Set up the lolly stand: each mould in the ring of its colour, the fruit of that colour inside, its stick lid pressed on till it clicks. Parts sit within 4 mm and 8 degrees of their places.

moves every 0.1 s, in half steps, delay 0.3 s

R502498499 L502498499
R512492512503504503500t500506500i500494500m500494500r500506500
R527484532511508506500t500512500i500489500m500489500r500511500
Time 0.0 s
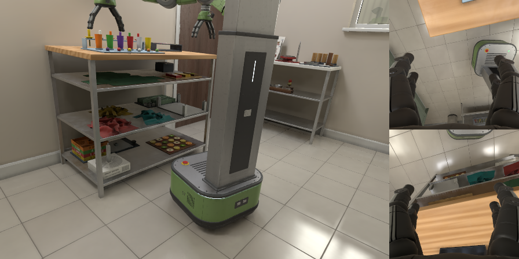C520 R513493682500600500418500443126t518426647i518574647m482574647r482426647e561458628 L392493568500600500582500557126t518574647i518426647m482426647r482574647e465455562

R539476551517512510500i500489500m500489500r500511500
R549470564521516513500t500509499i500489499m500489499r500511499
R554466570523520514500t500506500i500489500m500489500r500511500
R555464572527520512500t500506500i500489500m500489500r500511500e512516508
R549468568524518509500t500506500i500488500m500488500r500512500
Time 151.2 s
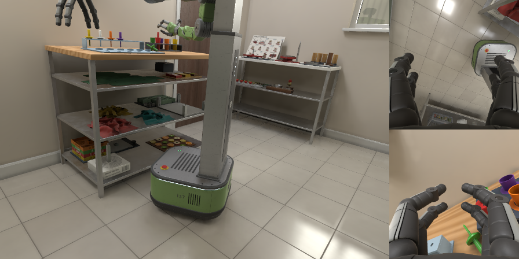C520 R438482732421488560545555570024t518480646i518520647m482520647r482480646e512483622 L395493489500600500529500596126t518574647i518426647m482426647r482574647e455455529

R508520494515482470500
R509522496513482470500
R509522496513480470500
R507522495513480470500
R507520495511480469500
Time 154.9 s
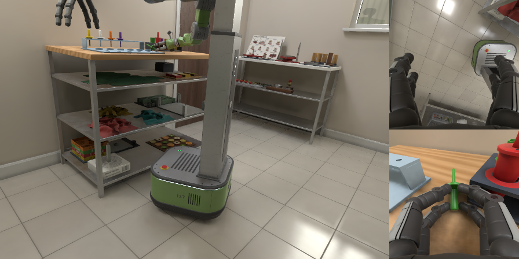C520 R430517729407527526527500596006t518490647i518512646m482514647r482486647e506487639 L395493489500600500529500596126t518574647i518426647m482426647r482574647e455455529

Rt500514492i500479488m500474487r500526487
Rt500509496i500486493m500478490r500522490
Rt500501499i500497499m500488495r500512495
Rt500496502i500505502m500496499r500504499
Rt500496501i500505502
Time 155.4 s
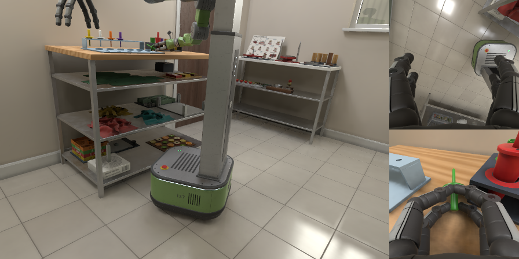C520 R430517729407527526527500596000t518494643i518505643m482513646r482488646e506487639 L394493489500600500529500596126t518574647i518426647m482426647r482574647e455455529

Rt500497501
Rt500505498i500493497m500486494r500514494
Rt500512494i500483491m500477489r500523489
Rt500514493i500480490m500474487r500526487
Rt500508496i500488494m500478490r500522490
Rt500501499i500498499m500488495r500512495
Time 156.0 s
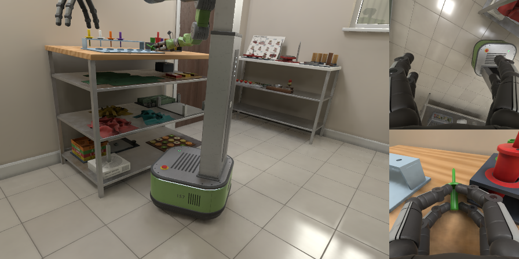C520 R430517729407527526527500596002t518491645i518509644m482513646r482487646e506487639 L394493489500600500529500596126t518574647i518426647m482426647r482574647e455455529

Rt500495502i500506503m500496499r500504499
hold
Ri500505502
Rt500505497i500493496m500486494r500514494
Rt500513494i500483491m500477489r500523489
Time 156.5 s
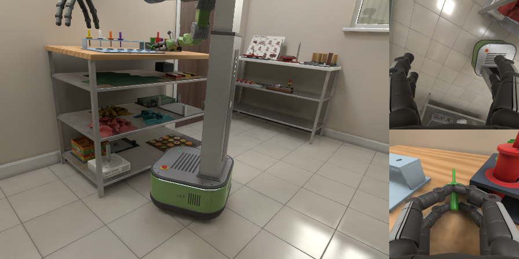C520 R430517729407527526527500596002t518490645i518509645m482514647r482487647e506487639 L394493489500600500529500596126t518574647i518426647m482426647r482574647e455455529

Rt500515493i500480490m500474487r500526487
Rt500508496i500488494m500478489r500522489
Rt500501499i500498499m500488495r500512495
Rt500495502i500506503m500496499r500504499
Rt500495502
Ri500505502
Rt500505498i500493497m500486494r500514494
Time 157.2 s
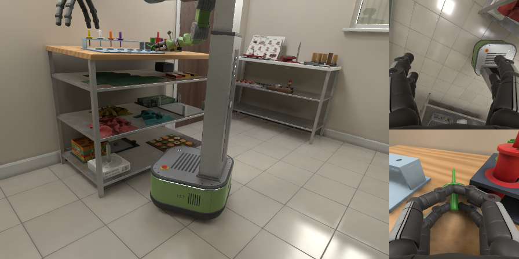C520 R430517729407527526527500596000t518494643i518505643m482513646r482488646e506487639 L394493489500600500529500596126t518574647i518426647m482426647r482574647e455455529

Rt500513494i500483491m500477489r500523489
Rt500515493i500480489m500474487r500526487
Rt500508496i500488494m500478490r500522490
Rt500501499i500498499m500488495r500512495
Rt500495502i500506503m500496499r500504499
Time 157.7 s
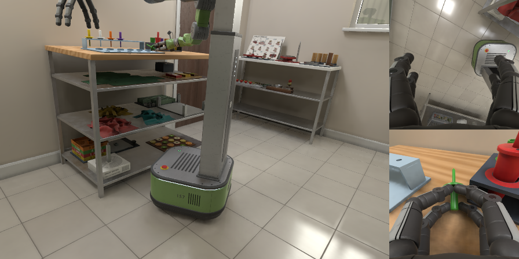C520 R430517729407527526527500596000t518494643i518505643m482513646r482488646e506487639 L394493489500600500529500596126t518574647i518426647m482426647r482574647e455455529

Rt500495502
Ri500505502
Rt500505498i500494497m500486494r500514494
Rt500513494i500483491m500477489r500523489
Rt500515492i500480489m500474486r500526486
Rt500508496i500488494m500478490r500522490
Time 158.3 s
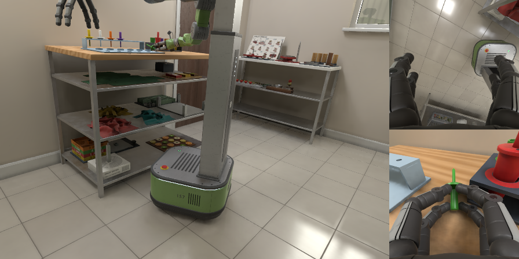C520 R430517729407527526527500596004t518490645i518510645m482513647r482487647e506487639 L394493489500600500529500596126t518574647i518426647m482426647r482574647e455455529

Rt500500499i500498499m500488495r500512495
Rt500495502i500506503m500496499r500504499
Rt500495502
hold
Rt500505498i500494497m500486494r500514494
Rt500513494i500483491m500477489r500523489
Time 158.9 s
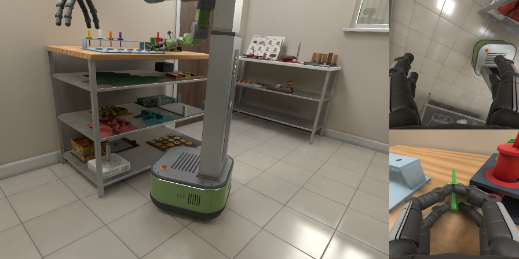C520 R430517729407527526527500596002t518491644i518509644m482514647r482487647e506487639 L394493489500600500529500596126t518574647i518426647m482426647r482574647e455455529

Rt500515493i500480489m500474486r500526486
Rt500508496i500488494m500478489r500521489
Rt500501500i500498499m500488495r500511495
Rt500494502i500506503m500496499r500503499
Rr500504499
Rt500496501i500505502
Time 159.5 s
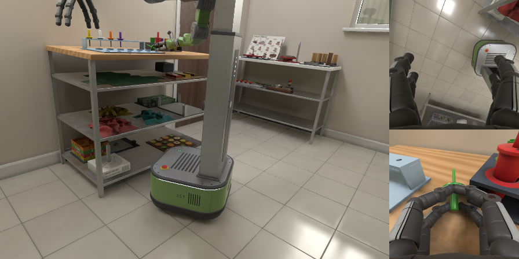C520 R430517729407527526527500596000t518494643i518505642m482512646r482488646e506487639 L394493489500600500529500596126t518574647i518426647m482426647r482574647e455455529

Rt500505498i500493497m500487495r500514495
Rt500513494i500482491m500478489r500523489
Rt500515493i500480489m500474487r500526487
Rt500511495i500485492m500475487r500525487
Rt500503498i500495497m500484493r500515493
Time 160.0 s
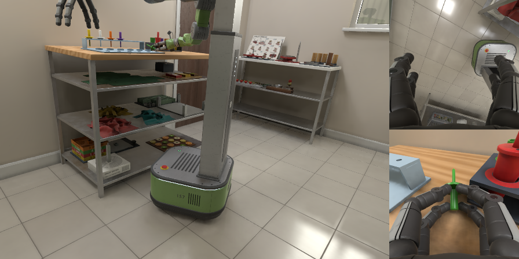C520 R430517729407527526527500596000t518492644i518508644m482513646r482487646e506487639 L394493489500600500529500596126t518574647i518426647m482426647r482574647e455455529

Rt500496501i500505502m500495498r500505498
Rt500495502i500507503m500496499r500504499
hold
Rt500503499i500496498m500489495r500512495
Rt500511495i500484492m500479490r500521490
Rt500514493i500479489m500474487r500526487
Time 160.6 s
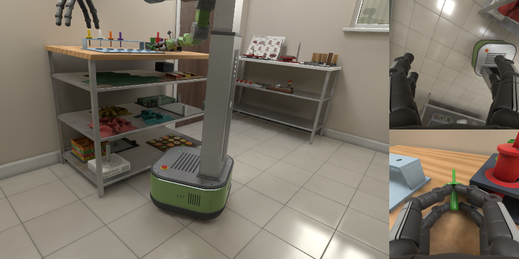C520 R430517729407527526527500596003t518490644i518509644m482513646r482487647e506487639 L394493489500600500529500596126t518574647i518426647m482426647r482574647e455455529

Rt500510496i500486493m500477489r500523489
Rt500502499i500497498m500487494r500514494
Rt500495502i500507503m500497499r500504499
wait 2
Rt500504498i500494498m500487495r500512495
Rt500512495i500483492m500478490r500521490
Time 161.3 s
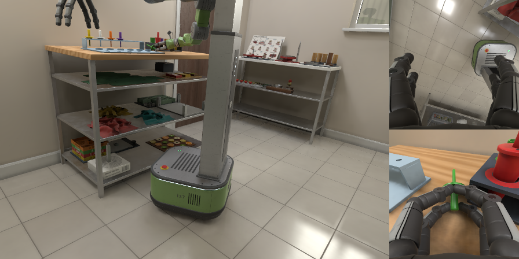C520 R430517729407527526527500596000t518493644i518506643m482513646r482488646e506487639 L394493489500600500529500596126t518574647i518426647m482426647r482574647e455455529

Rt500515493i500479489m500474487r500525487
Rt500511494i500484491
Rt500504498i500493497m500484493r500516493
Rt500496501i500504501m500494498r500506498
Rt500494502i500507502m500497499r500504499
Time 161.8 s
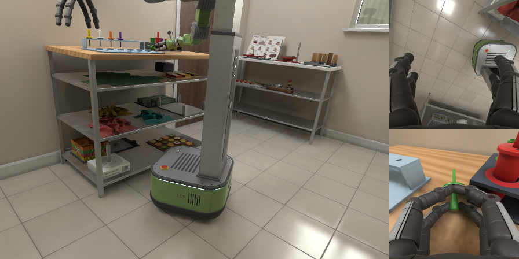C520 R430517729407527526527500596000t518494643i518505643m482512646r482488646e506487639 L394493489500600500529500596126t518574647i518426647m482426647r482574647e455455529

Ri500506502m500496499
Rt500501500i500499500m500492497r500509497
Rt500509496i500487495m500482492r500518492
Rt500515493i500479490m500474487r500526487
Rr500525487
Rt500505498i500493497m500483493r500516493
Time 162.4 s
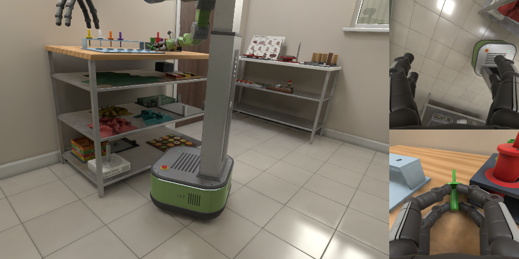C520 R430517729407527526527500596005t518489645i518511645m482513646r482487647e506487639 L394493489500600500529500596126t518574647i518426647m482426647r482574647e455455529

Rt500497501i500504501m500494497r500506497
Rt500495502i500507503m500496499r500503499
Ri500506502
Rt500501500i500499500m500492497r500509497
Rt500509496i500487494m500482492r500518492
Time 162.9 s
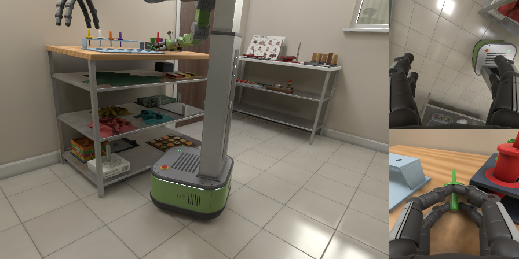C520 R430517729407527526527500596000t518491644i518508644m482513646r482487646e506487639 L394493489500600500529500596126t518574647i518426647m482426647r482574647e455455529

Rt500515493i500479489m500474487r500526487
Rm500475487r500525487
Rt500505498i500493497m500484493r500516493
Rt500497501i500504501m500494498r500506498
Rt500495502i500506502m500497499r500504499
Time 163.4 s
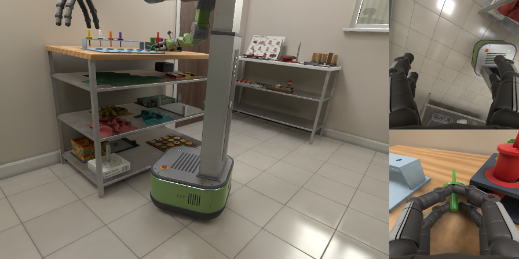C520 R430517729407527526527500596000t518494643i518505643m482512646r482488646e506487639 L394493489500600500529500596126t518574647i518426647m482426647r482574647e455455529

Ri500506502
Rt501500500i500499500m500492497r500508497
Rt500509496i500488495m500482492r500518492
Rt500515492i500479489m500474487r500526486
Rt500513494r500525487
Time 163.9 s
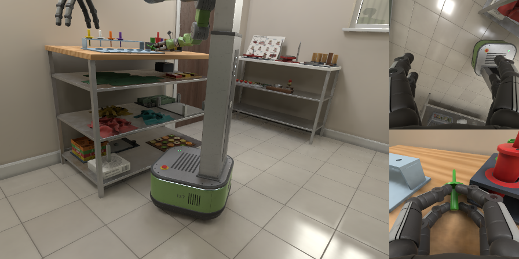C520 R430517729407527526527500596004t518490645i518510645m482513646r482487647e506487639 L394493489500600500529500596126t518574647i518426647m482426647r482574647e455455529

Rt500508496i500488494m500479490r500522489
Rt500501499i500498499m500488495r500512495
Rt500495502i500507503m500497499r500503499
Rt500495502
hold
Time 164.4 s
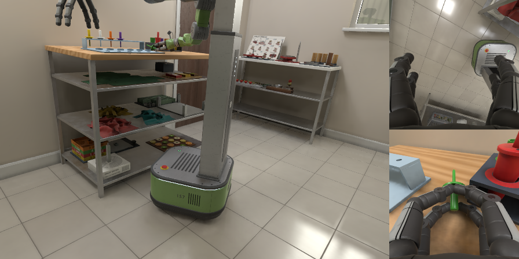C520 R430517729407527526527500596000t519494643i518505643m482512646r482488646e506487639 L394493489500600500529500596126t518574647i518426647m482426647r482574647e455455529

Rt500504498i500494497m500488495r500512495
Rt500512494i500483491m500479490r500522490
Rt500515493i500479489m500475487r500525487
Rt500509496i500487494m500479490r500522490
Rt500501499i500497499m500489495r500512495
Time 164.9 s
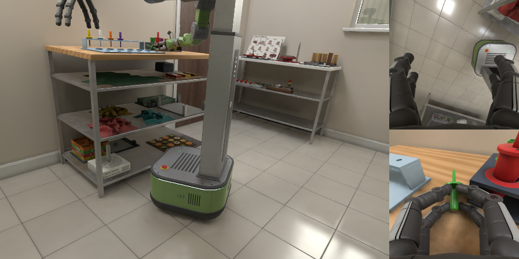C520 R430517729407527526527500596000t519493643i518506643m482512646r482488646e506487639 L394493489500600500529500596126t518574647i518426647m482426647r482574647e455455529

Rt500495502i500506503m500498499r500503499
Rt500495502
hold
Rt500504498i500495497m500488495r500511495
Rt500512494i500484491m500479490r500521490
Rt500515493i500480490m500475488r500524488
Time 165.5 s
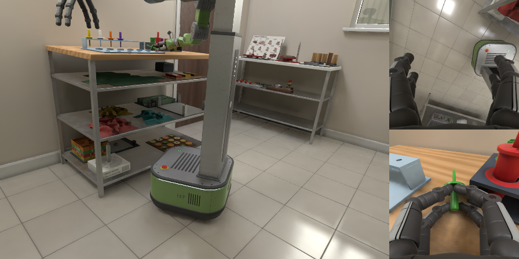C520 R430517729407527526527500596002t519491645i518508644m482513646r482488646e506487639 L394493489500600500529500596126t518574647i518426647m482426647r482574647e455455529

Rt500509496i500487494m500479490r500521490
Rt500501500i500497500m500489496r500511496
Rt500495502i500506503m500498500r500502500
Rt500495502
Rr500503499
Rt500504498i500495497m500488495r500511495
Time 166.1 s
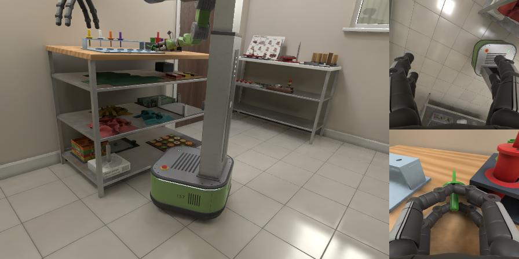C520 R430517729407527526527500596000t519493644i518506643m482512645r482489646e506487639 L394493489500600500529500596126t518574647i518426647m482426647r482574647e455455529

Rt500512494i500484492m500479490r500521490
Rt500515493i500480489m500475487r500524487
Rt500509496i500487494m500479490r500521490
Rt500502500i500497499m500495498r500505498
Rt500495502i500506503m500504502r500496502
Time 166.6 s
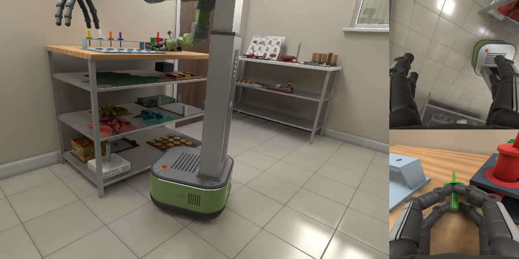C520 R430517729407527526527500596000t519494643i518505643m482509645r482491645e506487639 L394493489500600500529500596126t518574647i518426647m482426647r482574647e455455529

Rt500494503i500507504m500505503r500495503
Rt500496501i500504502m500502501r500498501
Rt500504498i500494497m500493497r500507497
Rt500512494i500482491m500482491r500518491
Rt500515492i500478488m500479488r500521488
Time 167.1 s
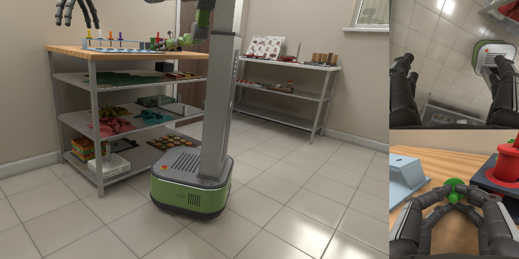C520 R430517729407527526527500596005t519489646i518510646m482509645r482491645e506487639 L394493489500600500529500596126t518574647i518426647m482426647r482574647e455455529

Rt500512495i500483491m500481490
R502496499498500494500t500506497i500491495m500489494r500512494
R504492498494502485500t500496501i500504501m500502500r500498500
R506492498492502475500t500489503i500513504m500512503r500488503
R507492497491502469500t500489503i500514504m500512503r500487503
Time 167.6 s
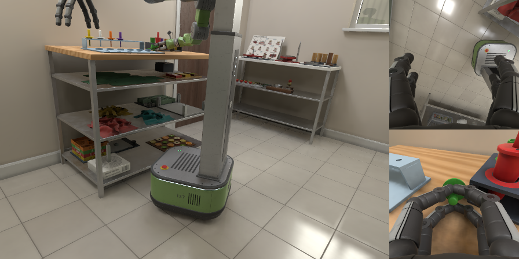C520 R430517729408528526527500596000t519494644i518504643m482505644r482495644e506487639 L394493489500600500529500596126t518574647i518426647m482426647r482574647e455455529

R508492499490502465500i500511503
R508492499490504465500
R508494499490504465500
R507498497488502466500m500501500
R506500499489502470500m500501500
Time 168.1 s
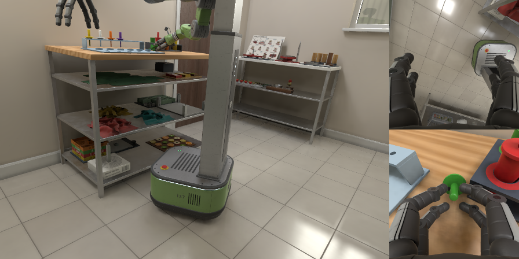C520 R432516728420555525529500596020t519482647i518518647m482517647r482482647e506483640 L395493489500600500529500596126t518574647i518426647m482426647r482574647e455455529

R504504500492502477500
R504506498496502486500
R502506499
hold
hold
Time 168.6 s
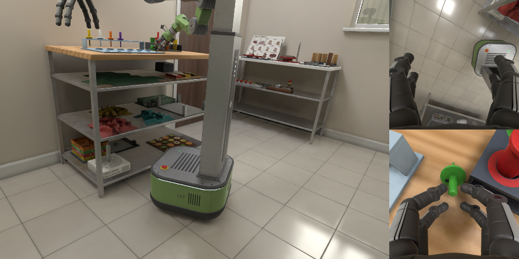C520 R433517727436574521532500595020t519482647i518518647m482518647r482482647e504480644 L394493489500600500529500596126t518574647i518426647m482426647r482574647e455455529

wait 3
R503500497t500506500i500495500m500495500r500505500
R503498497
Ri500495500m500495500r500505500
Rt500505500i500495500m500495500r500505500
Rt500503499i500497499m500498499r500502499
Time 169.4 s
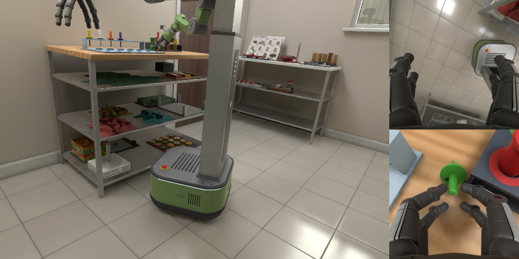C520 R433518727436574521532500595016t519484647i518517647m482517647r482483647e504480644 L394493489500600500529500596126t518574647i518426647m482426647r482574647e455455529

Rt500506497i500492496m500493497r500506497
Rt500509496i500487494m500490495r500510495
Rt500508496
Rt500509497
R502498499
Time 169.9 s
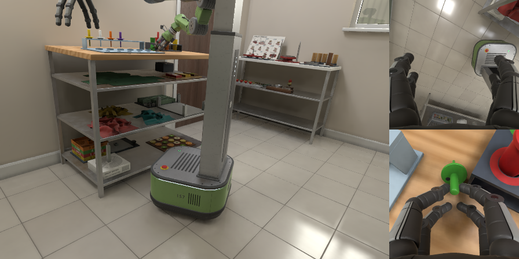C520 R433518727436574521532500595011t519487647i518515647m482511646r482489646e504480644 L394493489500600500529500596126t518574647i518426647m482426647r482574647e455455529

hold
hold
R503482497
R504462494
R505444491
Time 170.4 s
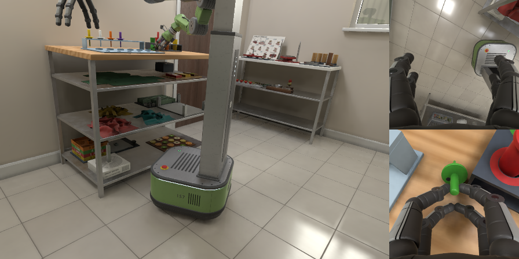C520 R433518727436574521532500595010t519488647i518514646m482506644r482494644e504480644 L394493489500600500529500596126t518574647i518426647m482426647r482574647e455455529

R504434489
R504434489
R505444491
R505468496
R502488499
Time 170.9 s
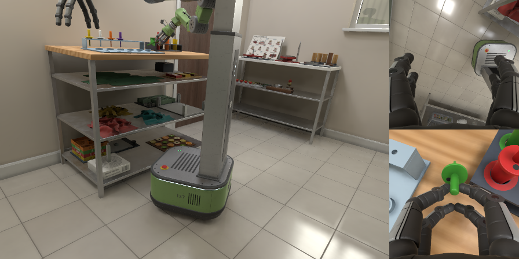C520 R434505725436574522532500595010t519488647i518514646m482506644r482494644e504477643 L395493489500600500529500596126t518574647i518426647m482426647r482574647e455455529

hold
hold
R502492504499502507500
R499486507498506516500
R498480512499512524500
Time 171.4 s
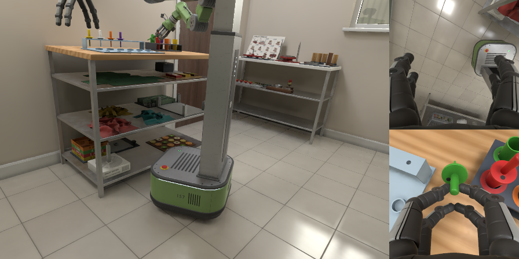C520 R434499724437574521532500595010t519488647i518514646m482506644r482494644e504476644 L394493489500600500529500596126t518574647i518426647m482426647r482574647e455455529

R497474514500516530500
R496472515499516533500
R494470516500516535500
R494472516498516536500
R496472517498516536500
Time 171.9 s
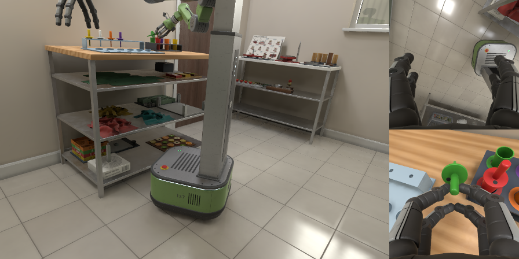C520 R433495726427564526539507592010t519488647i518514646m482506644r482494644e505477641 L394493489500600500529500596126t518574647i518426647m482426647r482574647e455455529

R494474516497516534500
R494472516497518534500
R494474516497518534500
R494474516498516536500
R493474518495516535500
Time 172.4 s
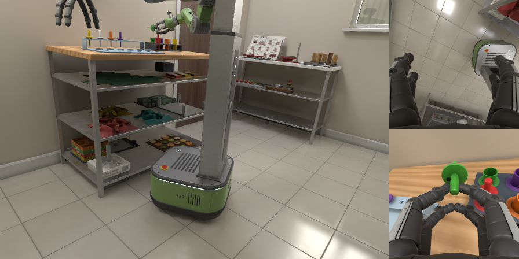C520 R430487731415539537547522585010t519488647i518514646m482506644r482494644e507479637 L394493489500600500529500596126t518574647i518426647m482426647r482574647e455455529

R493474518495516535500
R492476517495516535500
R494476516493516534500
R492478517490516533500
R492478517491516534500
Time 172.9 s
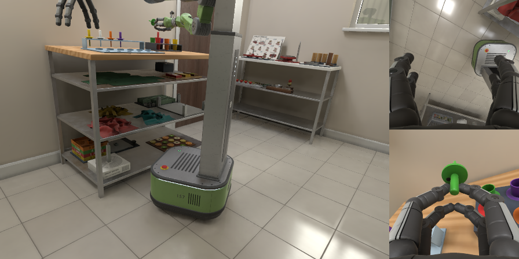C520 R428479736414513549550542576010t519488647i518514646m482506644r482494644e508481634 L395493489500600500529500596126t518574647i518426647m482426647r482574647e455455529

R492478517490516533500
R492478517489516531500
R490478517487518532500
R492482517486518532500
R492482517485516530500
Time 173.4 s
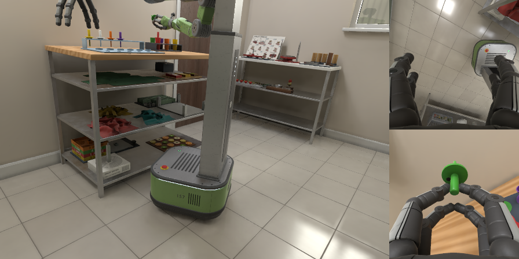C520 R425472742422491562543564563010t519488647i518514646m482506644r482494644e508484634 L394493489500600500529500596126t518574647i518426647m482426647r482574647e455455529

R493482518484516529500
R492484517482516529500
R492484517480516528500
R494486516479516527500
R494486516478516525500
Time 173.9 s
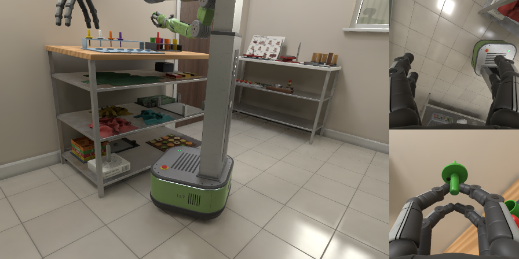C520 R422467747437481575531583547010t519488647i518514646m482506644r482494644e507485638 L394493489500600500529500596126t518574647i518426647m482426647r482574647e455455529

R493488514476516525500
R493490514475516524500
R493492514475514522500
R494492516473514523500
R495494513473514523500
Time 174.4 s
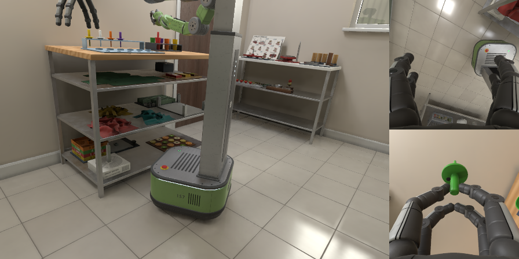C520 R420464751452484586516595527010t519488647i518514646m482506644r482494644e503480641 L395493489500600500529500596126t518574647i518426647m482426647r482574647e455455529

R495494513472512521500
R495496513470512522500
R495496513469512520500
R495496513469510520500
R497498512468510518500
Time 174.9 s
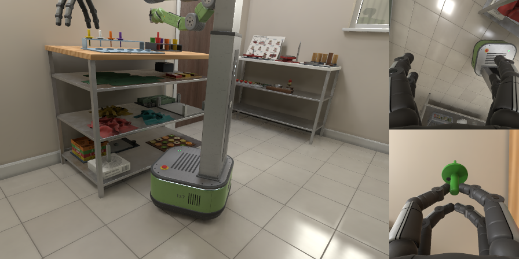C520 R419463755465498594497600501010t519488647i518514646m482506644r482494644e498474646 L394493489500600500529500596126t518574647i518426647m482426647r482574647e455455529

R497500514468510518500
R497500514468508518500
R497500514466508517500
R497502512465508515500
R498502512465508515500
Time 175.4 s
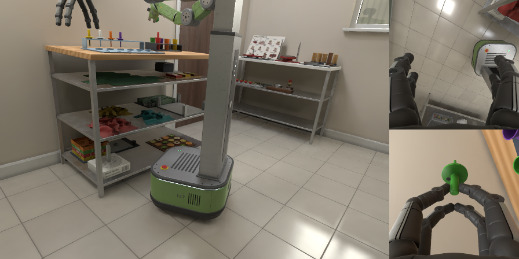C520 R417463759473520594478594474010t519488647i518514646m482506644r482494644e491469651 L394493489500600500529500596126t518574647i518426647m482426647r482574647e455455529

R499504513465506515500
R499504513464504513500
R499504513465504510500
R498508512463504511500
R498508512463504511500
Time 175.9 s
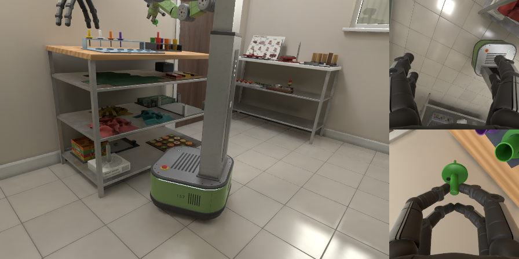C520 R416465762475545586463577449010t519488647i518514646m482506644r482494644e485462658 L394493489500600500529500596126t518574647i518426647m482426647r482574647e455455529

R498508512463504509500
R501508513465504509500
R500510511464502507500
R500512511462502508500
R500510511462502508500
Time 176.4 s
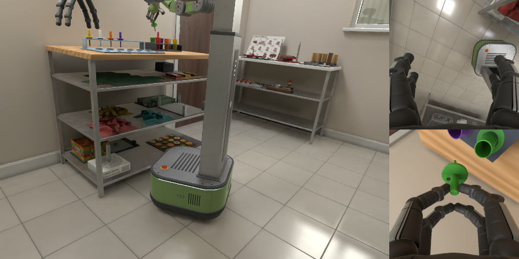C520 R414468765472568568454552428010t519488647i518514646m482506644r482494644e480453668 L395493489500600500529500596126t518574647i518426647m482426647r482574647e455455529

R500510511463502505500
R499510509462502503500
R501510508464502502500
R502506506470500502500e490454543 Le498502501
R502504504479500502500t500509495i500489496
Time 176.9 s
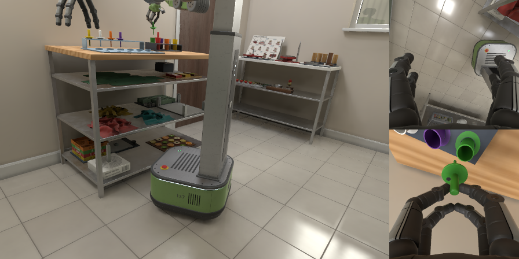C520 R414472767469586541450522416010t519488647i518514646m482506644r482494644e476443682 L395493489500600500529500596126t518574647i518426647m482426647r482574647e455455529

hold
hold
R501496497500500500500
hold
hold
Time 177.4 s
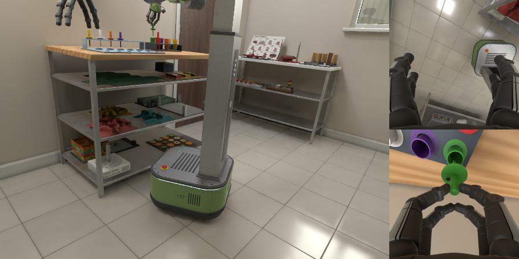C520 R414475768468592521449501414010t519488646i518514646m482506644r482494644e474434691 L395493489500600500529500596126t518574647i518426647m482426647r482574647e455455529

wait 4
R501498497
hold
hold
hold
R501512497
R501526497
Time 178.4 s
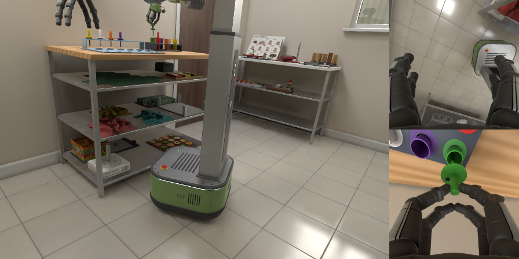C520 R413474768468592520449501414010t519489646i518514647m482506644r482494644e473434691 L395493489500600500529500596126t518574647i518426647m482426647r482574647e455455529

R501536497
R501542497
R503544497
R503538497
R501528497
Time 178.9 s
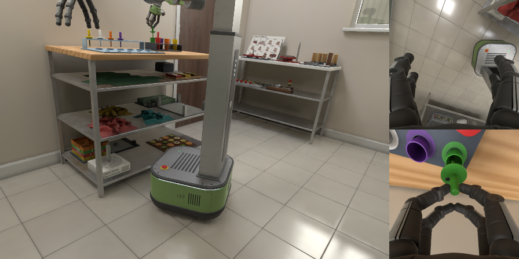C520 R413482768468593520449501414010t519489646i518514647m482506644r482494644e474438691 L395493489500600500529500596126t518574647i518426647m482426647r482574647e455455529

R502520499
R502508499
hold
hold
R502500499t500506498i500491497m500497499r500503499
